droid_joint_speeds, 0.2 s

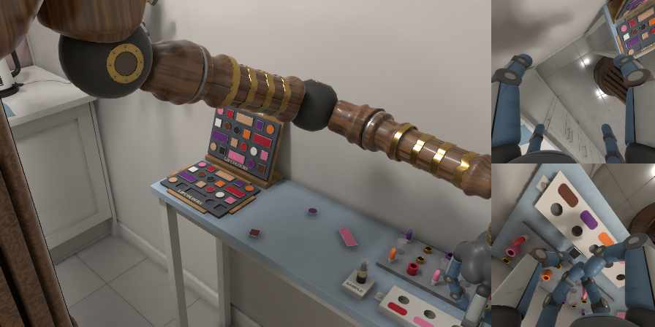R joints 22 67 91 91 120 91 -11, 344 -836 53, 10 -3 -99, 23 97 0, 25, tips 0 -22 179, 34 0 132, 0 22 179, 17 0 149. L joints 54 100 -87 110 -80 90 -34, 642 256 329, 0 0 -100, 0 -100 0, 195, tips 0 110 179, 110 0 179, 0 -110 179, -110 0 179. Torso joints 416. Base. Camera -353 -693 709, 76 39 -52, 46 -89 0

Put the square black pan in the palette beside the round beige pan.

[0.02, -0.05, 0.06, -0.07, 0.05, -0.08, 0.01, 0.87, 0.000, 0.000, 0.000, 0.000, 0.000, 0.000, 0.000, 0.000, 0.000, 0.000, 0.000, 0.000, 0.00, 0.00, 0.00, 0.00, 0.00, 0.00, 0.00, 0.00, 0.000, 0.000, 0.000, 0.000, 0.000, 0.000, 0.000, 0.000, 0.000, 0.000, 0.000, 0.000, 0.000, 0.000, 0.000, 0.00]
